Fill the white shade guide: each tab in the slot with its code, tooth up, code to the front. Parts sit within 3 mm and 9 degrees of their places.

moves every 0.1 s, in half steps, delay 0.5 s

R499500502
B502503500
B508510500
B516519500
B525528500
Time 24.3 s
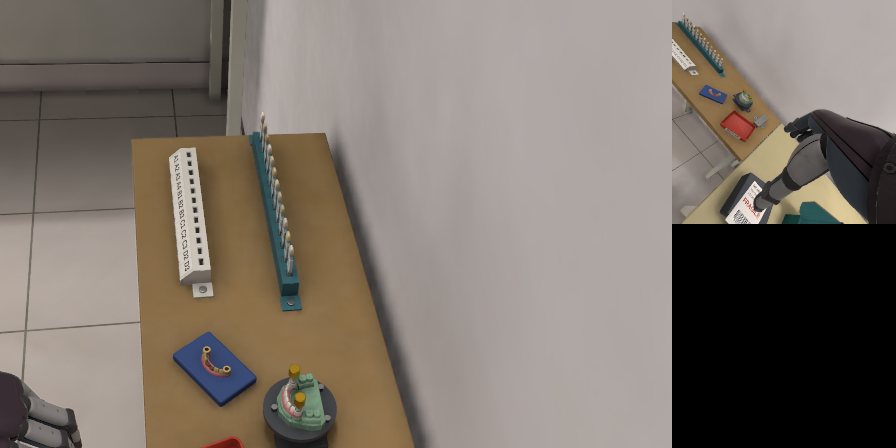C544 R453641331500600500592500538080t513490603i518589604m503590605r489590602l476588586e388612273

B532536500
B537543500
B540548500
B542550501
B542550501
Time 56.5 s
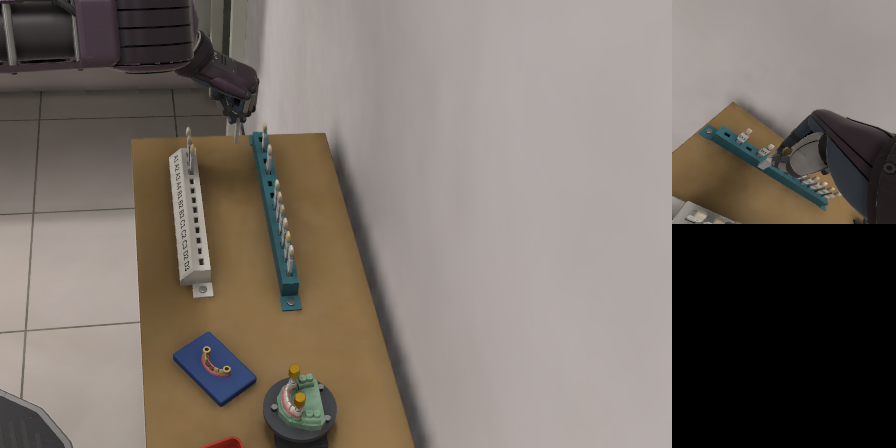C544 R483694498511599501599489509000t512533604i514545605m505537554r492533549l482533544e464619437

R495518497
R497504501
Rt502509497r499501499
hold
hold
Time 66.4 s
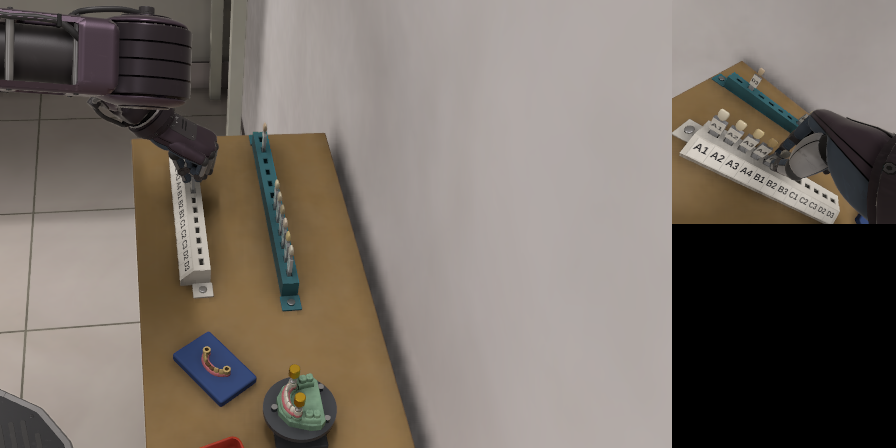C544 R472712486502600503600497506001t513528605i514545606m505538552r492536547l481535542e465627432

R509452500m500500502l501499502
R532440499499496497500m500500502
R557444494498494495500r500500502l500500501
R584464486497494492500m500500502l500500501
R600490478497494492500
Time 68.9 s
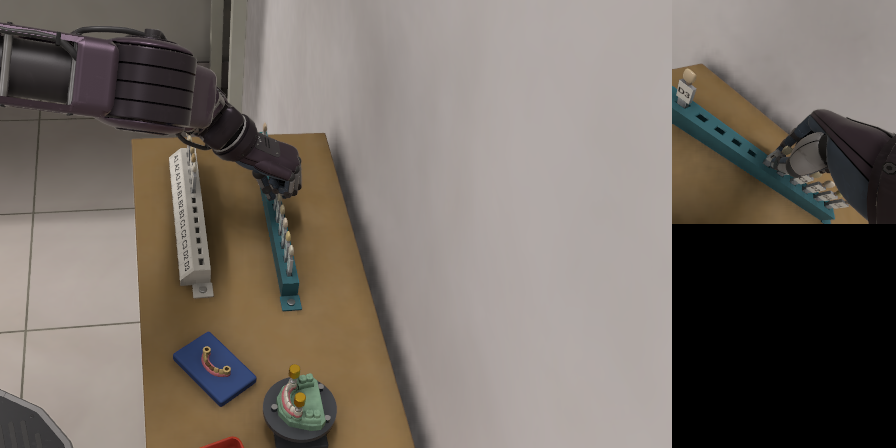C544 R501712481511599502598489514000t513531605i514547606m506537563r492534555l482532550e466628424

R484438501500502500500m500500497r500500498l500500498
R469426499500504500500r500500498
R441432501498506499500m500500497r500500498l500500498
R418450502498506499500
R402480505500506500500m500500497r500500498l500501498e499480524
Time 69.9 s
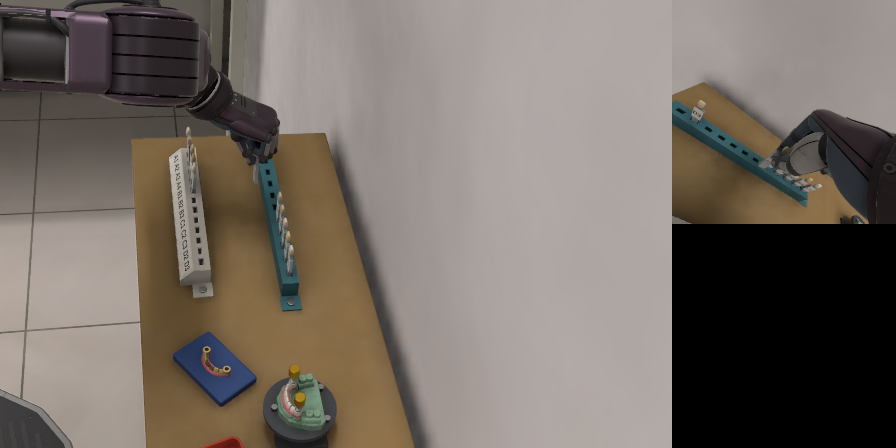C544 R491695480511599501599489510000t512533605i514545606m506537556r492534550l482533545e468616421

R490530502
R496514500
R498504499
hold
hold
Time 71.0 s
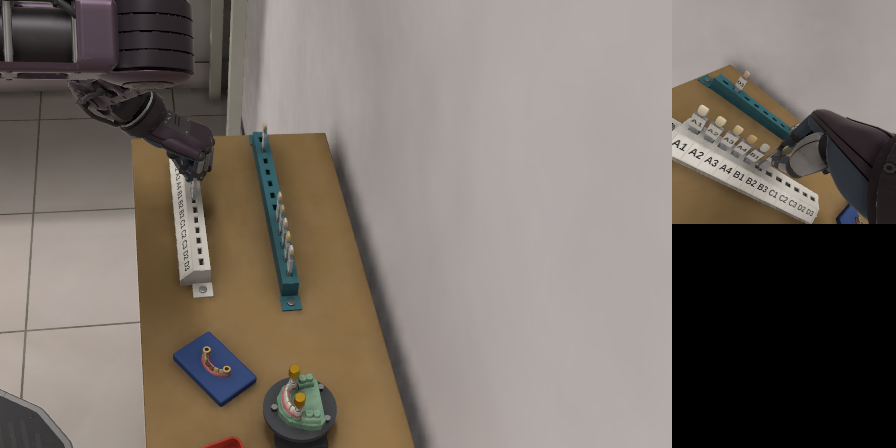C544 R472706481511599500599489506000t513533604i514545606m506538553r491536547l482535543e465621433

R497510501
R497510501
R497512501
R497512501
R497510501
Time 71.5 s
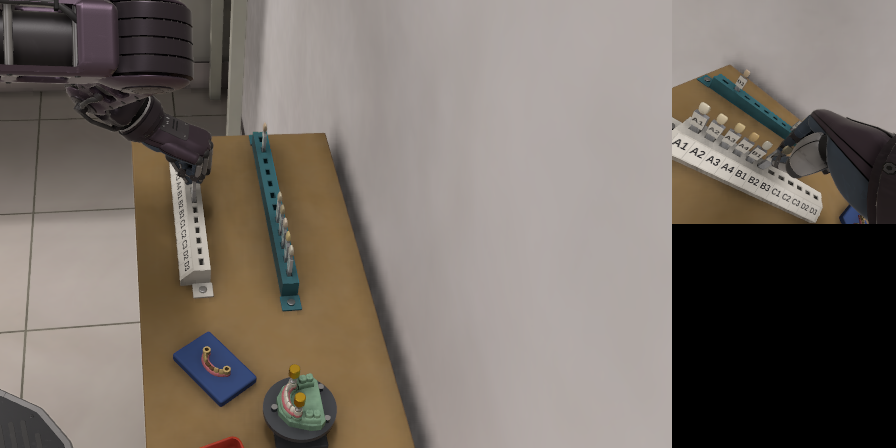C544 R472708481512599502599488505000t513533604i514545606m506538553r491536547l482535543e465622433

R497508501
hold
hold
hold
Rt501505499i501495499
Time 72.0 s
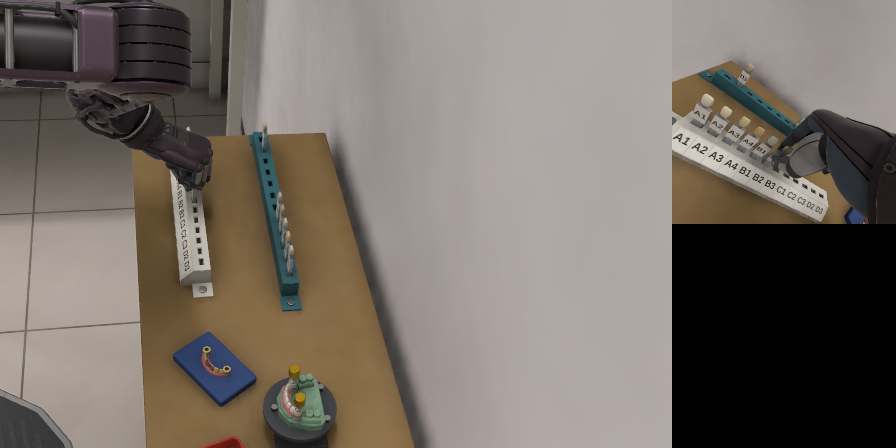C544 R472711481512599502599488505000t513533604i514545606m506538553r491536547l482535543e465625433

Rt499500500i500499500
Rt500498500i500502500
Rt500496500i499504500
Rt500494500i499507499m500499502r500500501l500500501
R499500502t500494500m500500504r500499504l500499503
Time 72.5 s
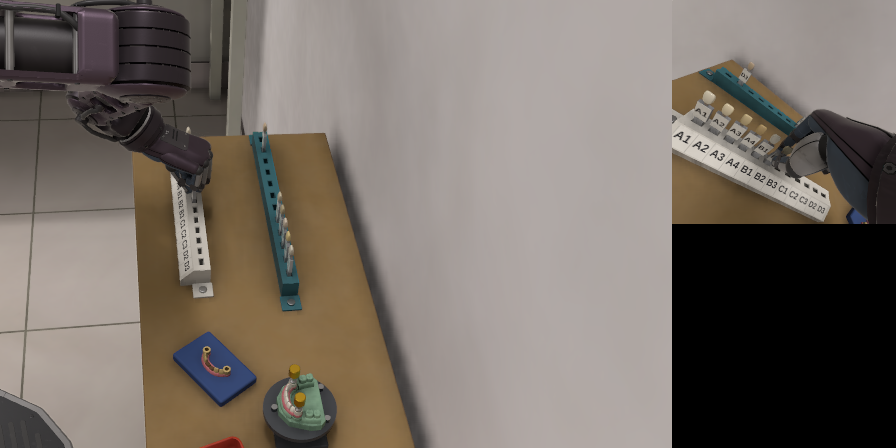C544 R472712481512599502599488505000t513533604i514545606m506538553r491536547l482535543e464626434

Rt500497500m500498505r500499503
Ri499501500m500499505r500498504l501499504
R497488501m500500504r500498503l501499503
R497468501m500501503l501499503
R509448496m499501503r500500502
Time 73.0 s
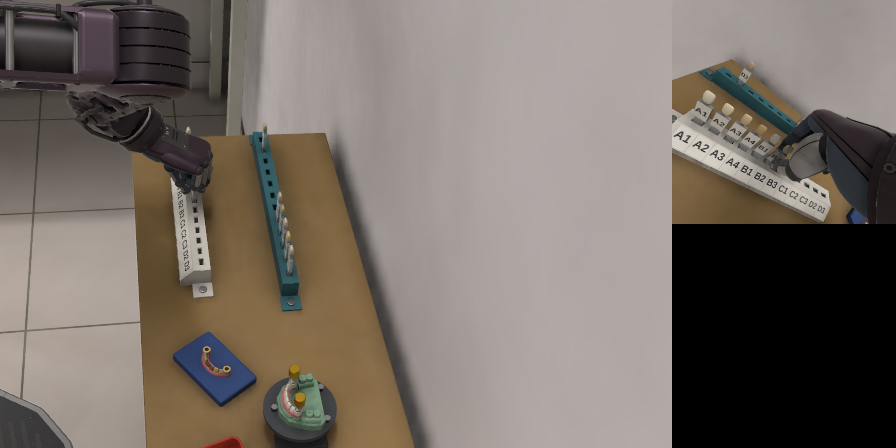C544 R472712481512599502599488505003t512528604i514550605m506537554r491536548l482535544e464626434

R530438486500498500500
R553446467500496500500r500500501l500500501
R574466446499494502500m500500501r500500501
R581486432499494502500e509480410
R584496426499494502500r500501501
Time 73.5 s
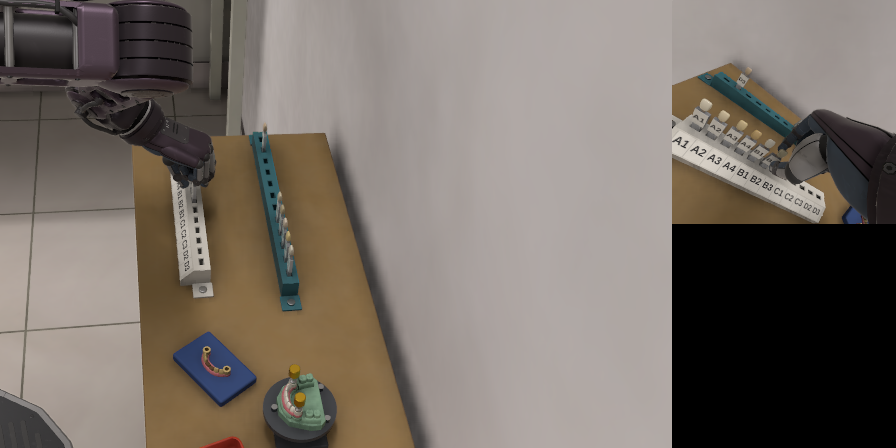C544 R472708481512599502599488506006t512526604i513553605m506537560r491533553l482533549e465624433

R583504428499494502500
R586510435500494500500
R568528452498496499500
R543548475
R517554493498498499500e489596460
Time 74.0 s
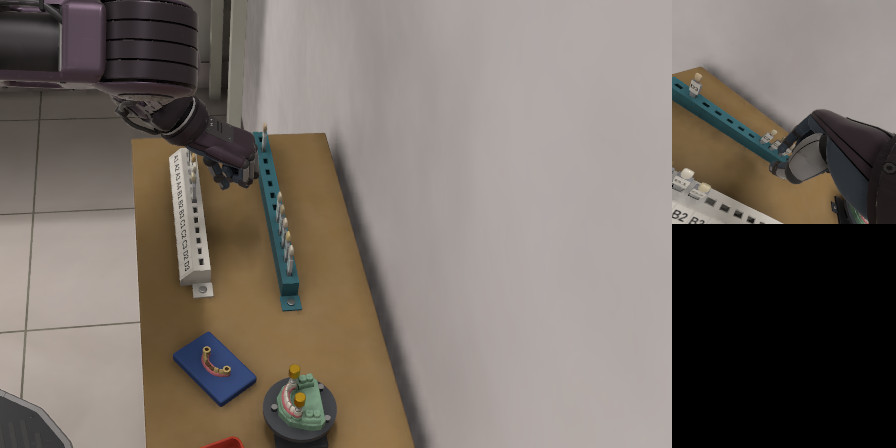C544 R489699468511599502599489510006t512526604i513553605m505537562r492533555l482533550e468613417

R504546500e488586462
R502528492
R496512503
hold
hold
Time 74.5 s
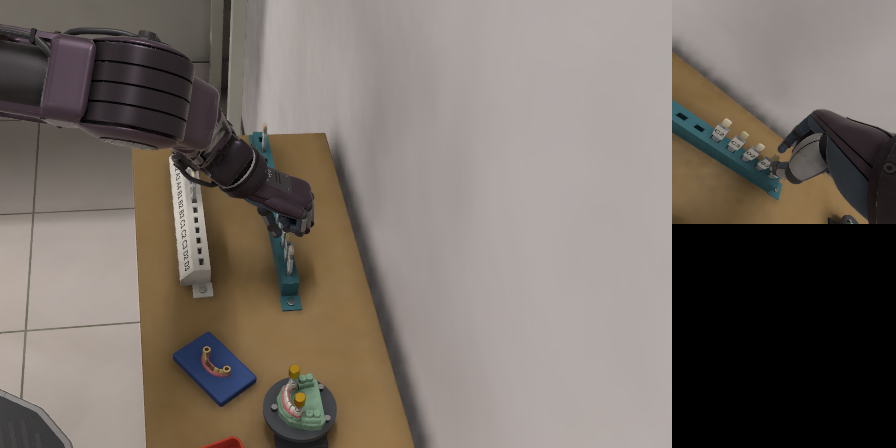C544 R506706456510599501598490514006t512526604i513553605m505537562r492534555l482533550e467616405

hold
hold
hold
R497498501t500504500i500496500
R500498500t500505500
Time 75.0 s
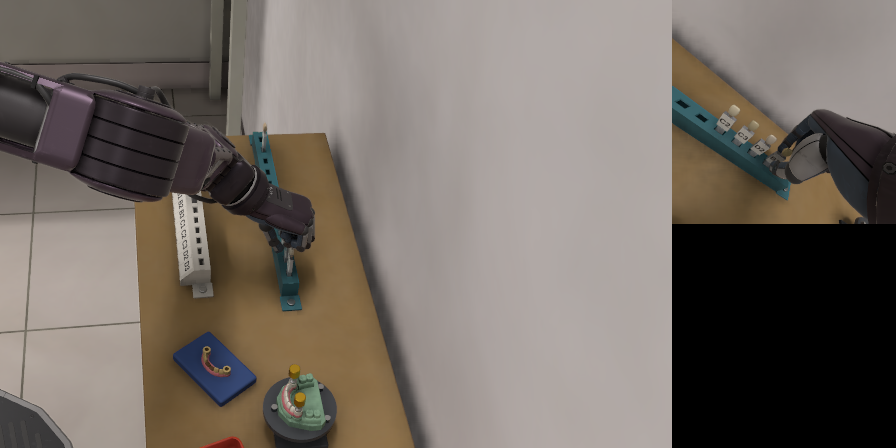C544 R507712456511599501598489514006t512526604i513553605m505537562r492534555l482533550e466627401

Ri500495500
Rt500504500i501495500
Rt500504500i501495500
Rt500504500i501495500
Rt500502499i500497499
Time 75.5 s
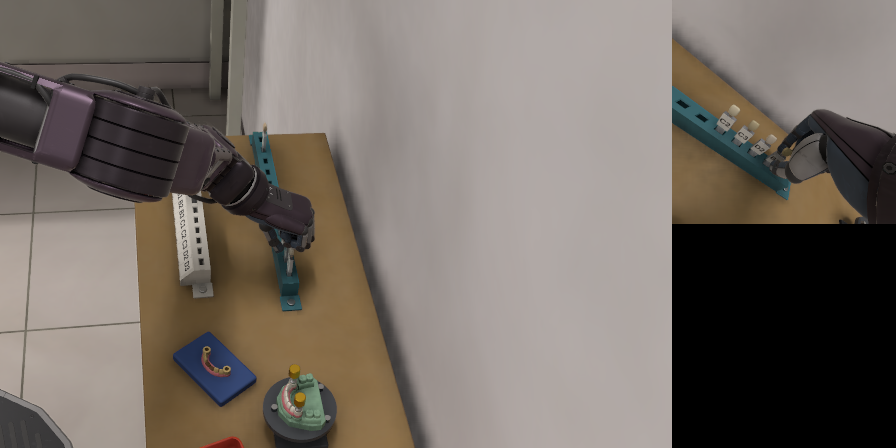C544 R507712456510599501598489514004t512528604i513551605m505537562r492534555l482533550e466627401

R497496501t501506498i501493497m500500499r500500499l500500499
R497480501t501509496i501490495m500500497r500500497l501500498
R495458502t501511496i501494497
R484436505500502500500m500500497l501500498
R468426510m500500497r500500498l501500498
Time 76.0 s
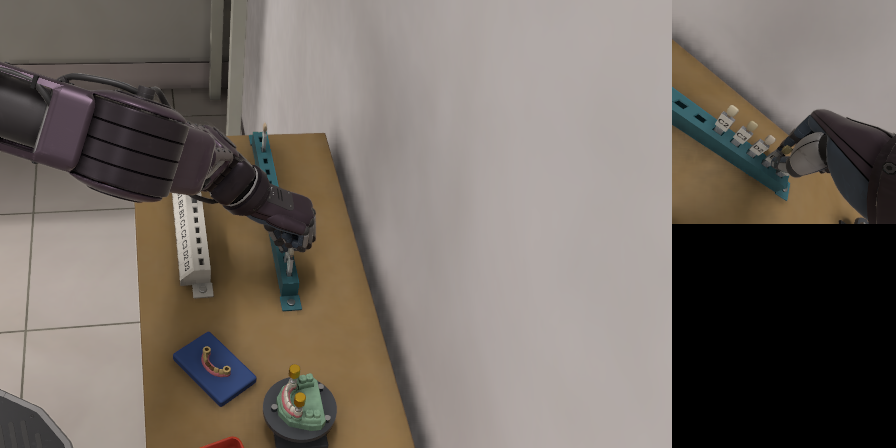C544 R507711455511599501598489514000t512532605i514546606m505537562r492534555l482533550e466627401

R446434526500504500500t502508498i502492497r500500498
R429452542500506500500
R420472557500506500500m500500497r500500498l500500498
R419488564500506500500e509498565
R419508564500506500500e506496591
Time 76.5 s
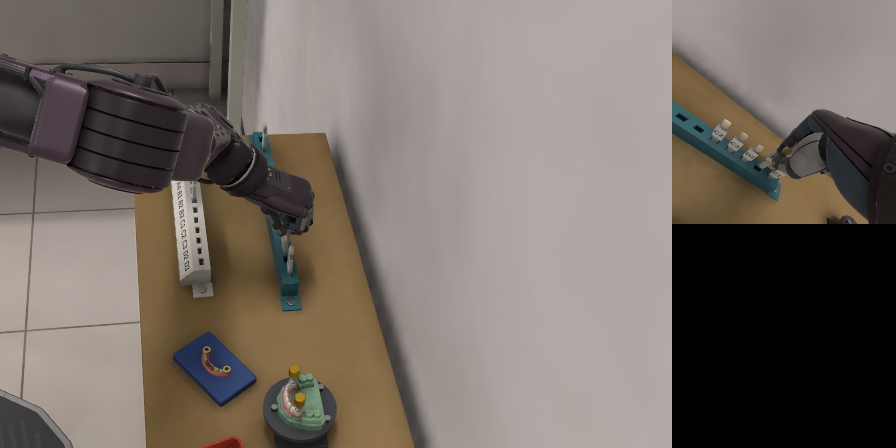C544 R505702456510599501599489513000t512533604i514545605m505537559r492534553l483533548e466622398

R423522557t501508497i500492497m500500498r500501498l500501499e502488605
R433538542498504499500e495494599
R447546524e490504583
R468546510500502500500e490512558
R483540502t502508497m500501499r500501499l500501499e493518530
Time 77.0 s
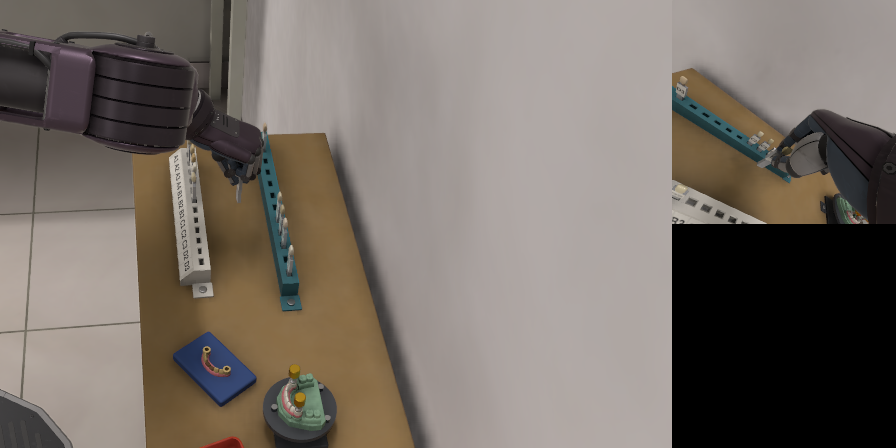C544 R486693468511599501599489508000t513533604i515545605m505537555r492534550l483533545e468618406

R493526501e497512514
R496514500e499510502
Re500502500
hold
hold
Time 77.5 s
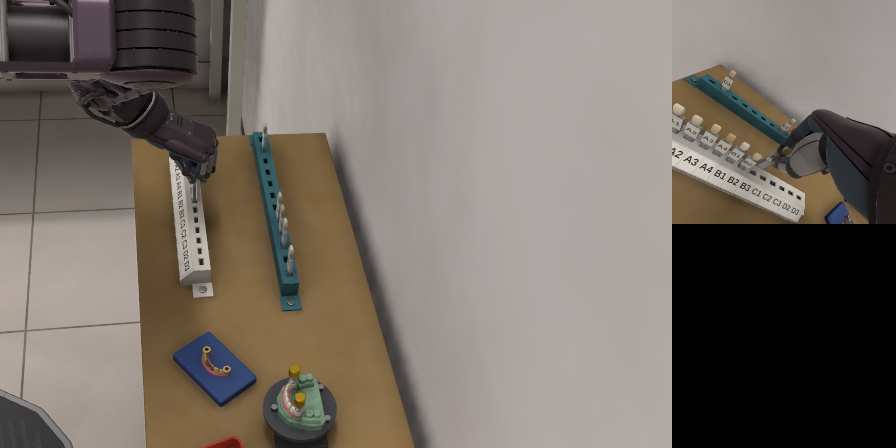C544 R474704476512599501599488506000t512533604i514545605m505537553r492535548l482534544e466617428

hold
hold
R497502501498498499500
R497504501496496500500
R497508501
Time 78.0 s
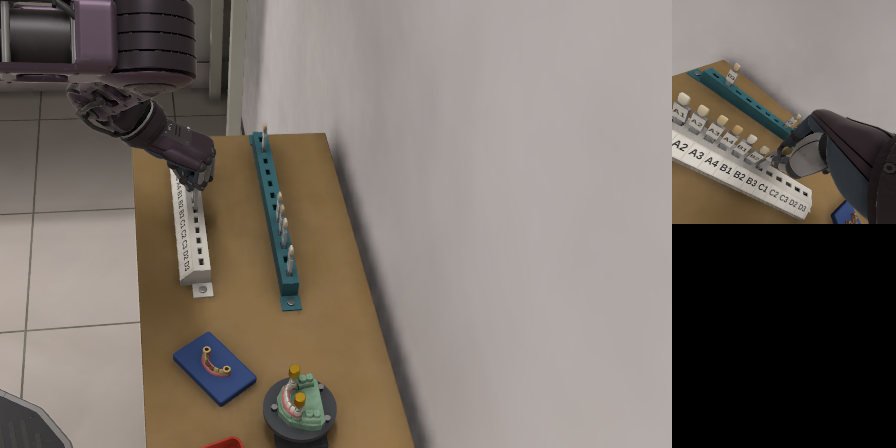C544 R473706476511599501599489506000t513533604i514545605m505538553r492535548l482535543e466619430

R497510501498500499500
R497510501
R497510501
R497512501
R497512501
R497510501
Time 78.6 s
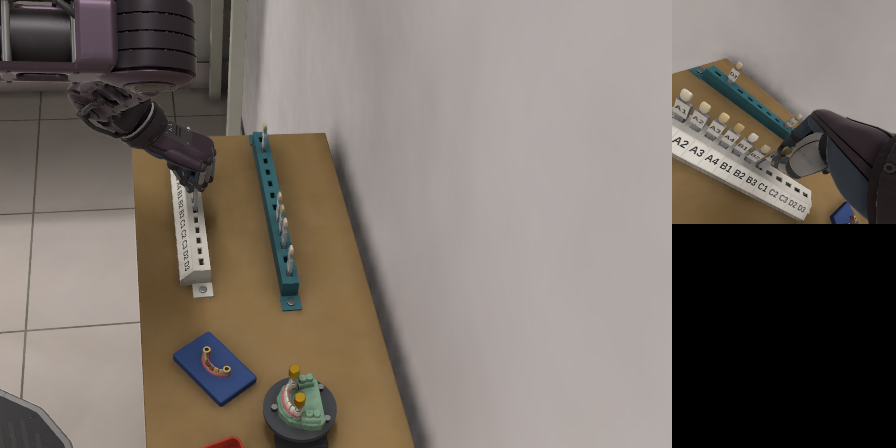C544 R473707476511599499599489508000t513533604i514545605m505538553r492535548l482535543e466620430

R497510501
hold
hold
Rt501507498
Rt501503499i501496499
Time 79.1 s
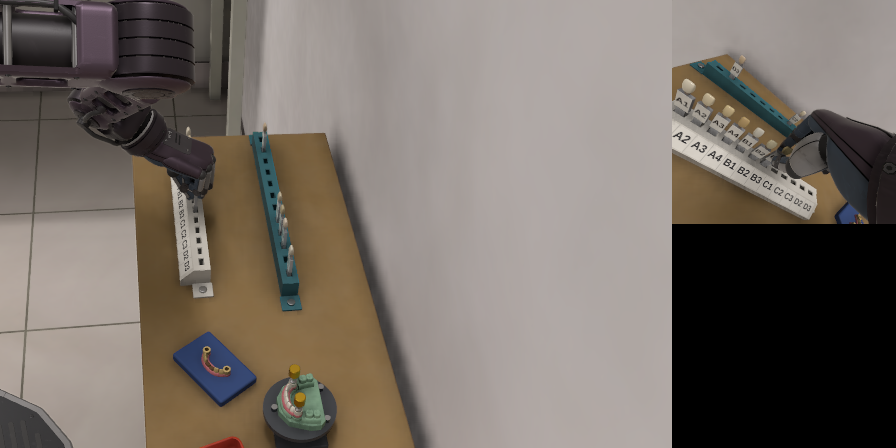C544 R473711476512599499599488507000t513533604i514545605m505538553r492535548l482535543e466622431

Rt500499500i500501500
Rt500498500i500502500
Rt500496500i499504500
Rt500496500i499505500
Ri499505500m500500501
Rm500501503r500500503l500499503
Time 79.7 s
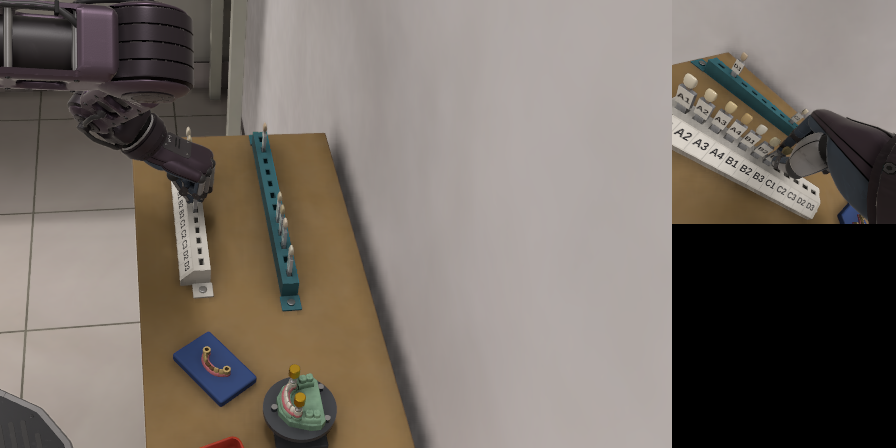C544 R473712476512599499599488508000t513532604i514546606m505538553r492535548l482535543e465623431

Rt500499500m500499505r500499503
R496486503t500499500m500498507l501498503
R497466501m500499505r500498503l500499504
R512446495m500501503r500498503
R534438482500498500500m500500502
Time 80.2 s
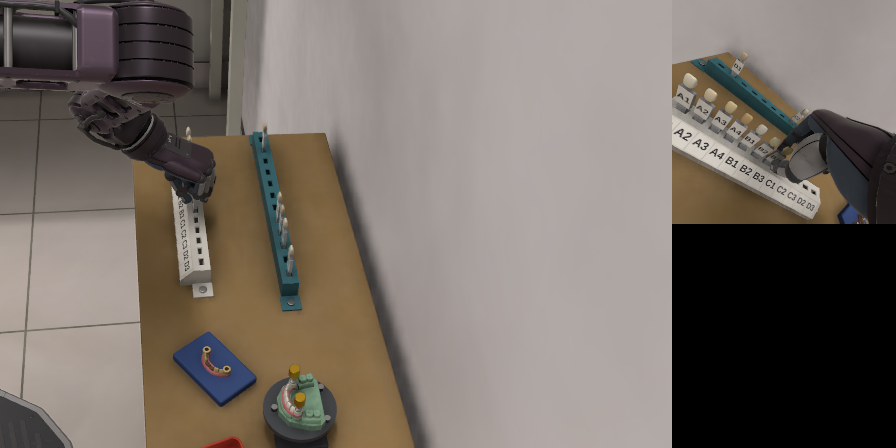C544 R473712476512599499599488508004t512528604i513551605m505538553r492535548l482535543e465623431

R558448463500496500500m500500502r500500502
R574470441502496501500l501500501
R580488429502496501500m500500501e505498396
R583496424502496501500r500501501e498522375
R584506426502494501500e491538384
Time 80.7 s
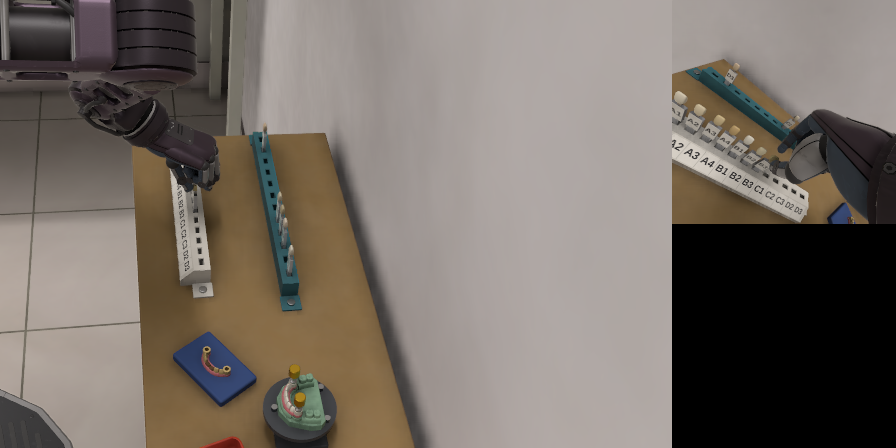C544 R475704475512599499599488508005t512527604i513552605m505537560r492533553l482533549e466619429

R585514432
R565530453501496498500
R539548477e489560469
R516554495e490566484
R504546497
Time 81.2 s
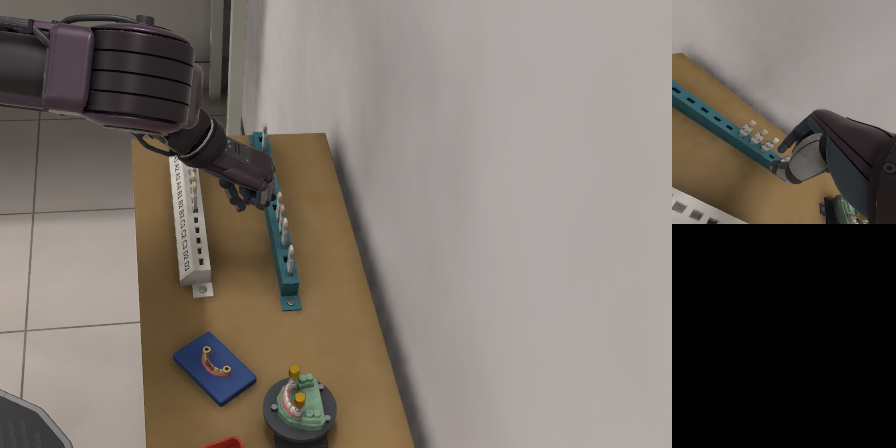C544 R495699458510599501599490511005t512527604i513552605m505537562r492533555l483533550e468613406

R497528501
R497510501500500500500
R496500503
hold
hold
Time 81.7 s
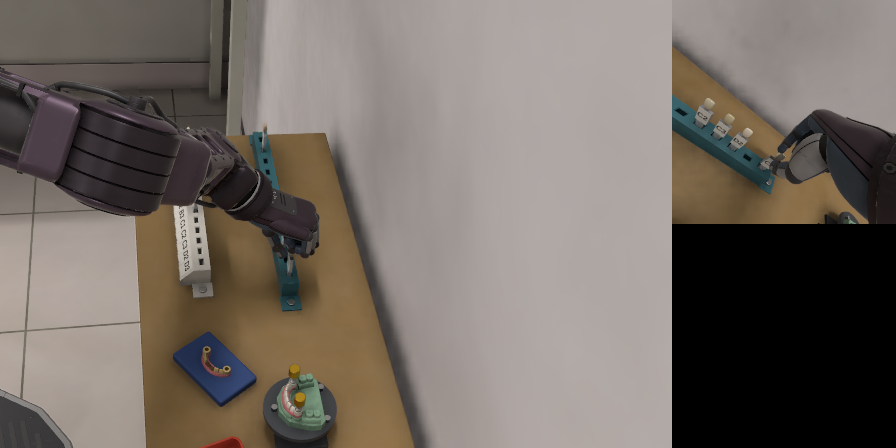C544 R508709450510599501598489514005t512527604i513552605m505537562r492534555l483533550e465625394

hold
hold
hold
Ri500498500
Rt500504500i500495500
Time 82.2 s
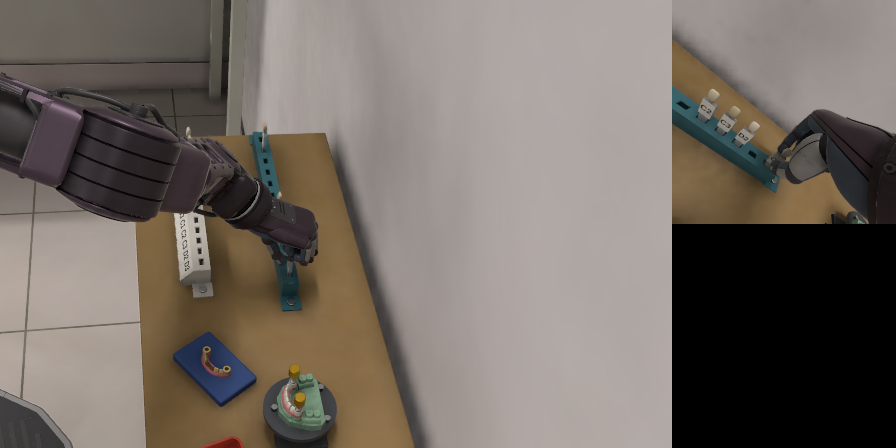C544 R508712450510599501598490514005t512527604i513552605m505537562r492534555l483533550e465627395

Ri500494500
Ri501494500
Rt500504500i501494499
Ri501495499
Rt500499500i500498500
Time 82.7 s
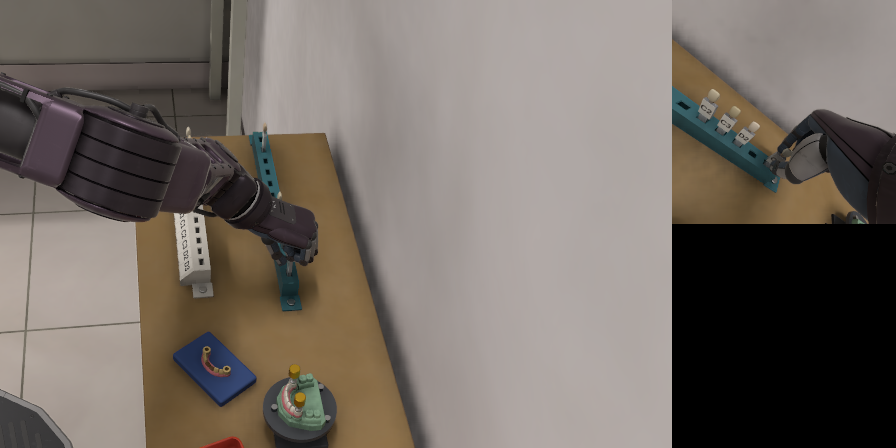C544 R508712450510599501598490514005t512527604i513552606m505537562r492534555l483533550e465627395

Rt501504498i501495498m500500499
Rt501508497i501490496m500500497r500500497l500500498
Rt501509497i501491496
Rt501509497i501492497m500500497
R497486501m500500497r499500498l501500498
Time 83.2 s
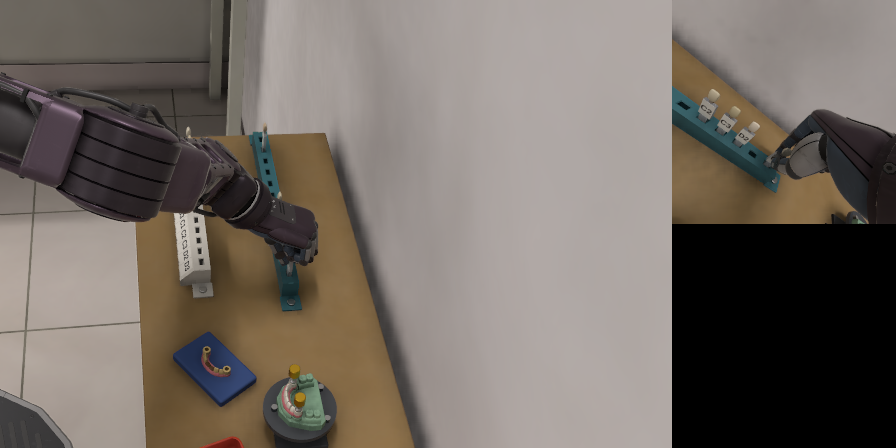C544 R508712450510599501598490514000t512531605i514545606m505537562r492534555l483533550e465627395

R497466501r499500498
R489444503m500500497r500500498l501500498
R476428508500502500500
R453430521500504500500m500500498r500500498l500500498
R435444538500506500500m500500498r500500498l500500498
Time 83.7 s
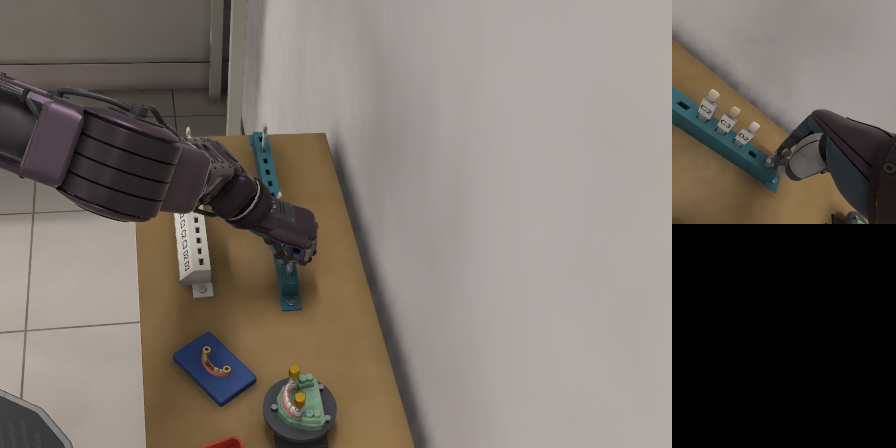C544 R508711450510599501598490514000t512531604i514543605m505537559r492534552l482533548e465627395

R424464555500506500500
R420482566498506499500e513500557
R420502566498506499500m500501498r500501499l500501499e515498580
R420518562500506500500e512492599
R429532549e505492598
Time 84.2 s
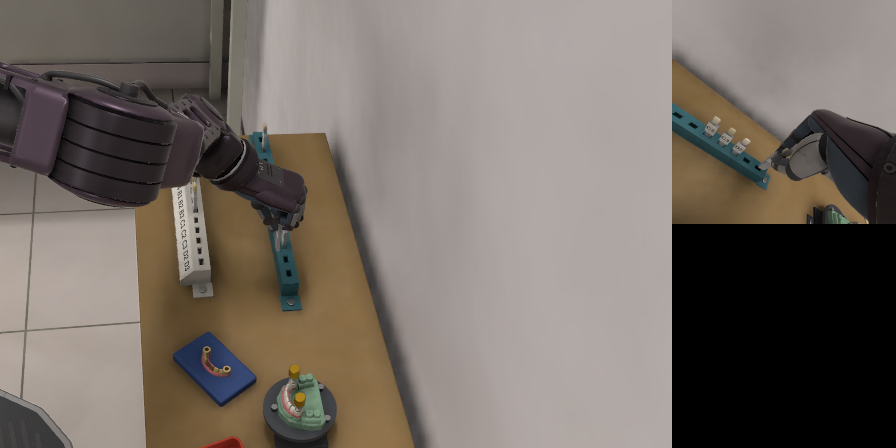C544 R501697452510599502599489512000t512531604i514544605m505537555r492534550l483533545e465619391

R440542532500502500500e498500589
R459546517r499501499l500501499e495506570
R477544506e495514545
R490532502
R496518500
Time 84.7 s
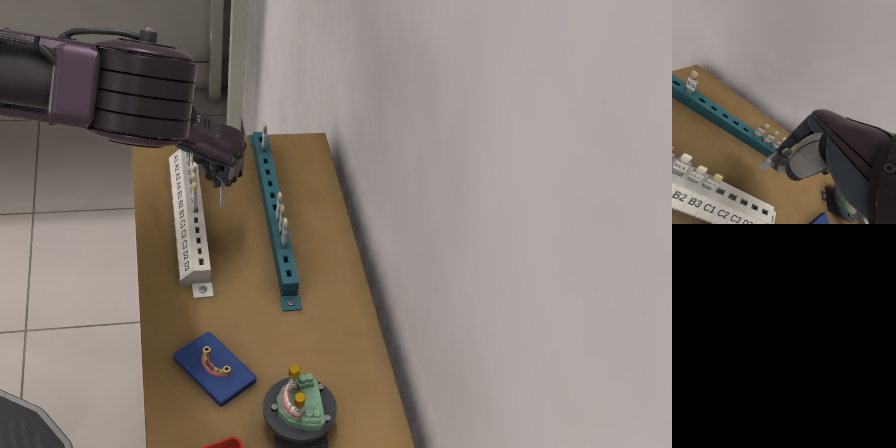C544 R481696468511599501599489507000t512531604i514544605m505538552r492534548l482534544e468618408

R497508501
hold
hold
hold
R499500502502500501500
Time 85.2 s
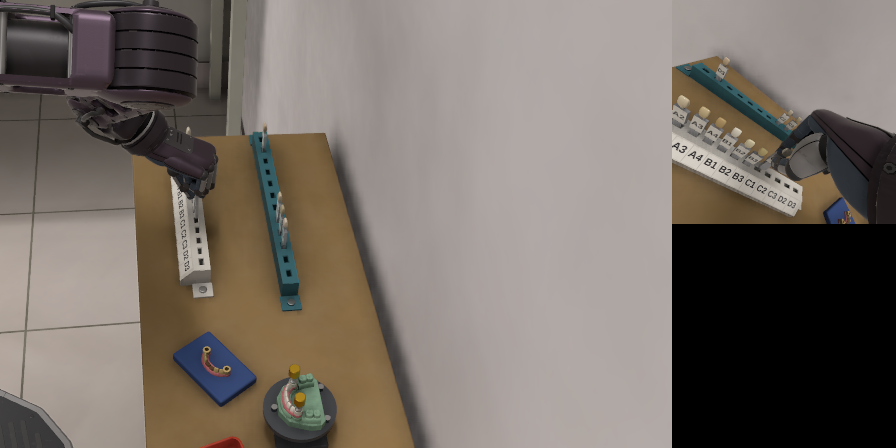C544 R474706471511599501599489506000t512531604i514544605m505538552r491535547l482535543e467620423

R499502502504498502500
R499504502503498504500
R498508499
R497510501
R497510501
R496510503
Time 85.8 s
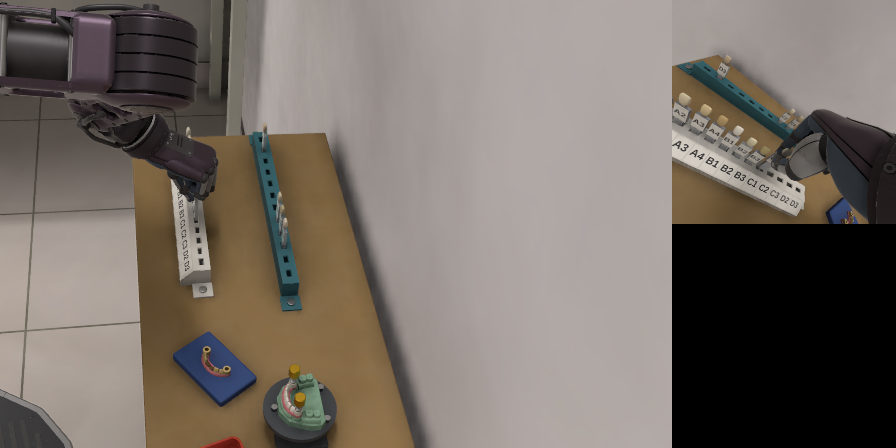C544 R474707471511599502599489506000t512531604i514544605m505538552r491535547l482535543e467621423

R496512503
R497512501
R499510502
R499506502
hold
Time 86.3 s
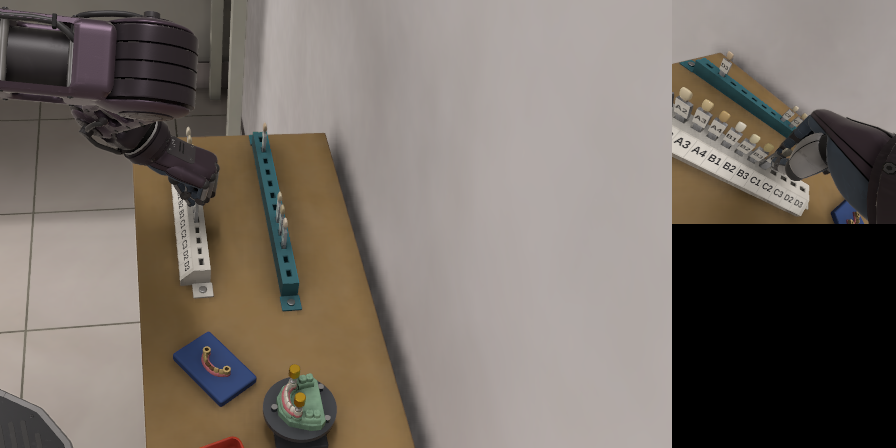C544 R474709471509600503599491507000t512531604i514544605m505538552r491535547l482535543e467622422

hold
Rt501506498i501495498r500501500
Rt500501500i500499500r500501500
Rt500498500i500502500r500499500
Rt500496500i500503500r500499500
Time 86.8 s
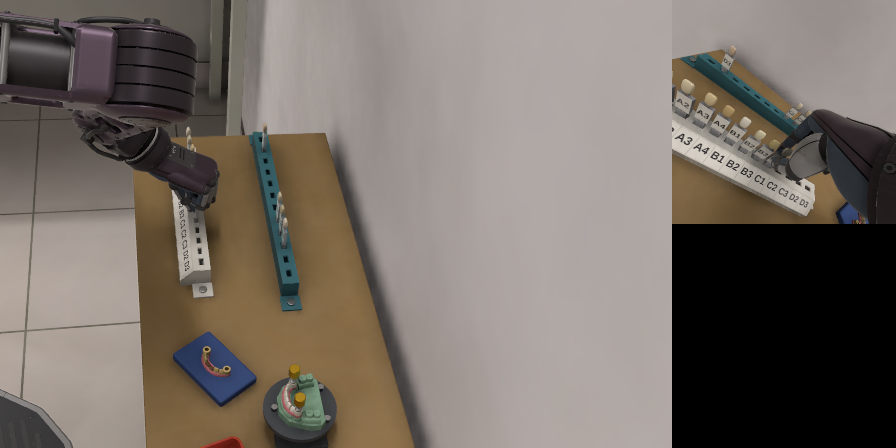C544 R474712471509600503599491507000t512531604i514544605m505538552r491535547l482535543e467624423

Rt500495500i499504500
R497500501i499504500
Rt500499500i499505500m500499504r500500502l500499501
Rm500499503r500499505l500499504
R497494501m500499506r500499504
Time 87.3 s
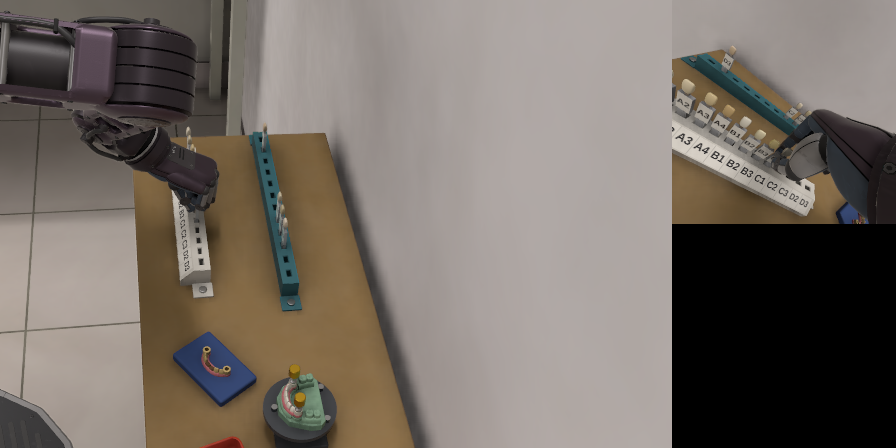C544 R474712471509600503599491507000t512530604i514545606m505538552r491535547l482535543e467624423

R497476501i500502500m500500503
R505456503t500500501r500501503l501499503
R524440506501498498500m500500502
R547440509498496499500r500500504l501499502
R578458511498494499500r500500502l500500502
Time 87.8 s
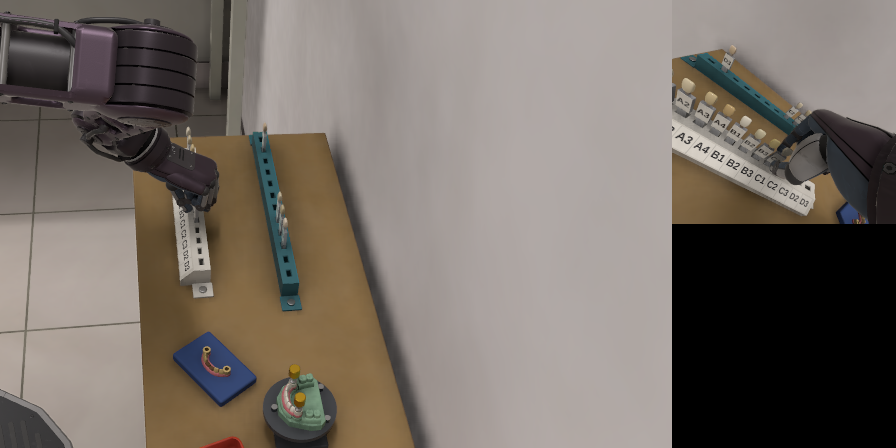C544 R474712471509600503599491507005t512527604i513551605m505537555r492534550l482534545e467624423

R596482514498494499500m500500502
R601504514499494497500
R589524511499494497500m500500502
R555546506498496499500e498568486
R522554505498498499500m500500501
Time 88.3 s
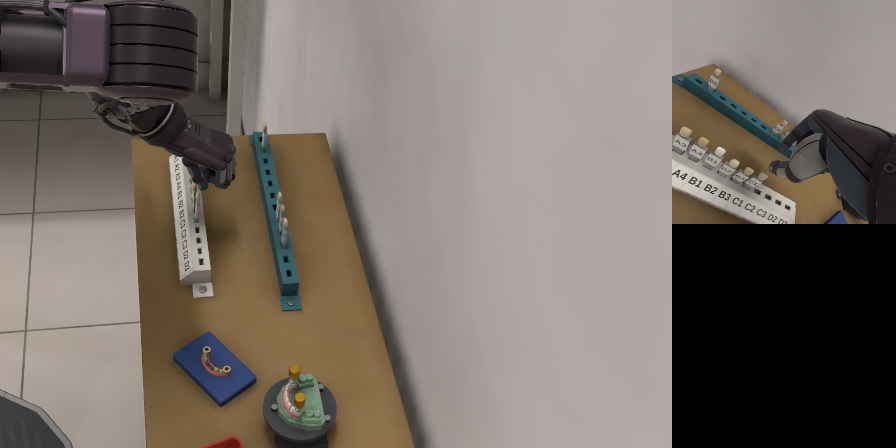C544 R481700472510600502599490509005t512526605i513553605m506537559r492534555l482532549e468616420

R505550498
R496534503
R495518502
hold
hold
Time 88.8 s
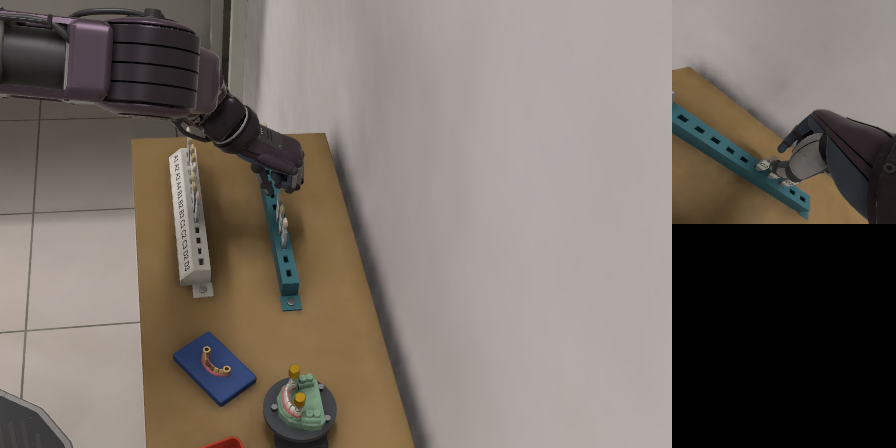C544 R502705475509600501599491513005t512527605i513553605m506537562r492534555l482533550e468619418

R495500502t500503500i500498500
R494502503t500506500i500495500
R493502505t500506500
Rt500506500i500495500
Rt500506500i500495500
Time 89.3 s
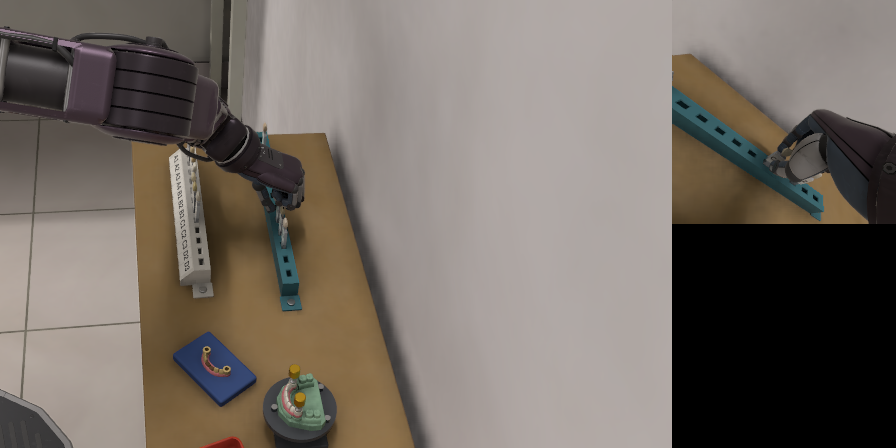C544 R503712475510599501599490514005t512527605i513553605m506537562r492534555l482533550e467627419

Ri501495500
Rt501505498i501495498
R497496501t502509496i502491496m500500498r500500498l500500498
R497480501t502510496i502491496m500500497l501500498
R496458500t501512496i502489496r500500498
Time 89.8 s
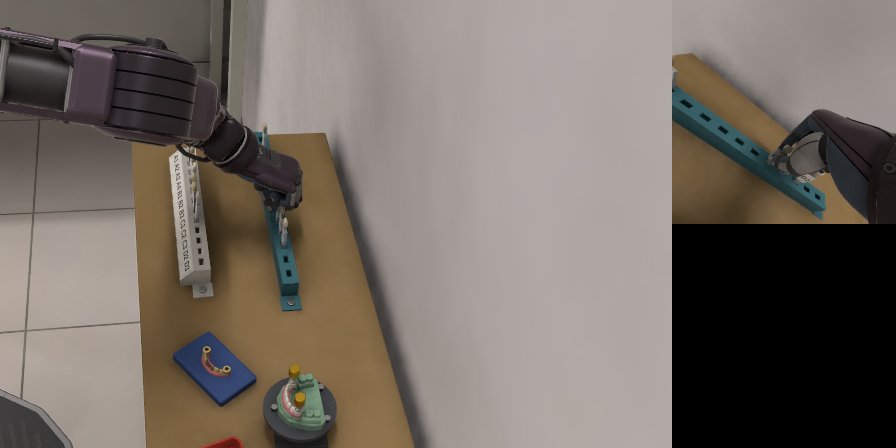C544 R502712475510599501599490514000t512533605i513548606m506537562r492534555l482533550e467627419

R486436497501502498500m500500497r500500498l501501498
R470426493501504498500m500500497r500500498
R445434485500506500500
R423452475500506500500i501489496m500500497r500500498l500500498
R412480470498506499500e501486485
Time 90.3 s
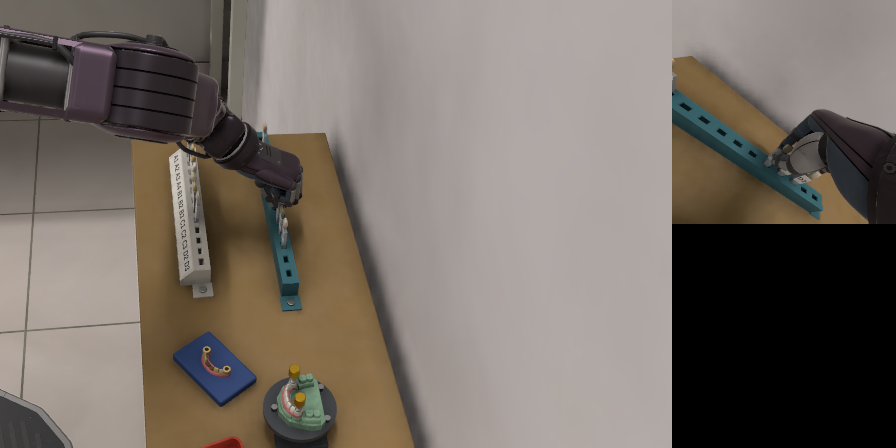C544 R502709475510599501599490514000t513534605i514547606m506537560r492534554l482533548e467626419

R411508471498506499500e500508496
R426534477500506500500t502510496m500500498r500500498l500500498e500520513
R445548485500504500500e499524529
R468548492e499520529
R483540498m500501499r500501498l500501499e498524517
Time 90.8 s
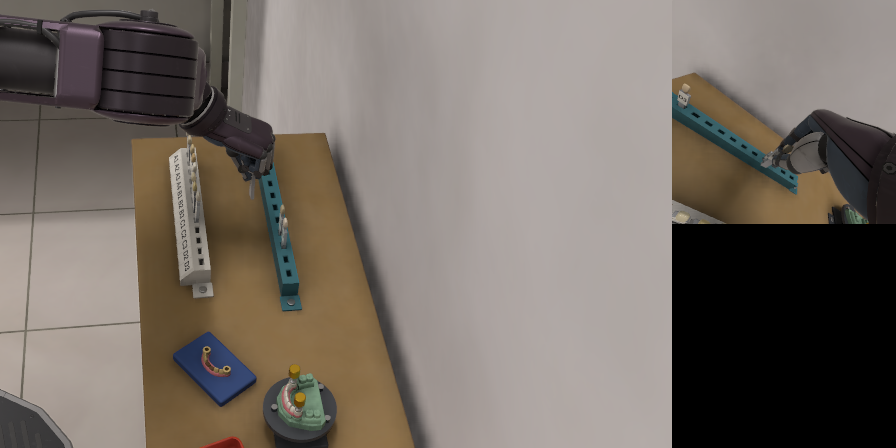C544 R490694471511599502599489510000t512535605i514547606m506537556r492534551l482534546e468616412

R493526501
R496514500
R497504501
hold
hold
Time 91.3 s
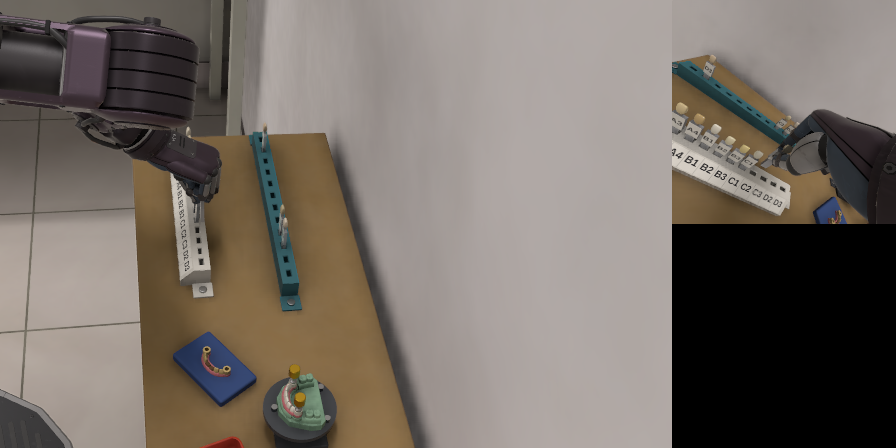C544 R476704466512599501599488506000t512534605i514546606m506537553r492534549l482534544e468620416

hold
R497502501504500502500
R497504501507502504500
R496504498507502504500
R496504500507502504500
R496506500
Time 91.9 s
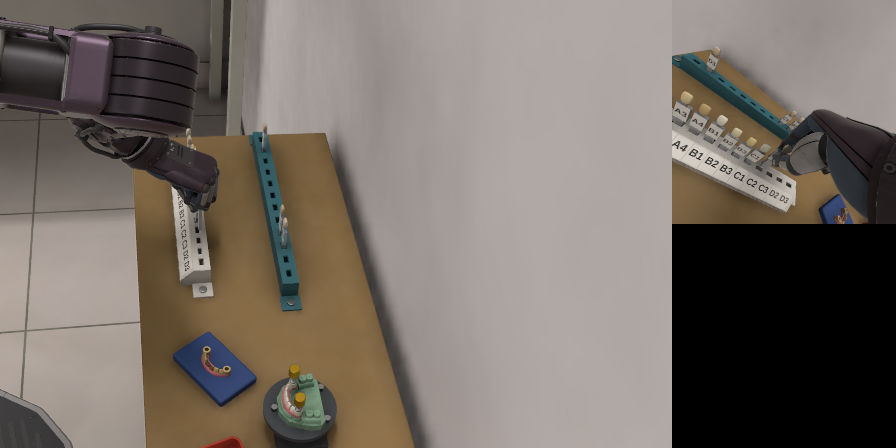C544 R475707466512599501599488506000t512534605i514546606m506538553r492535547l482534543e468622417

R497510501502500501500
R499512502
R499512502
R497510501
R497510501t503511497r499501499l500501500
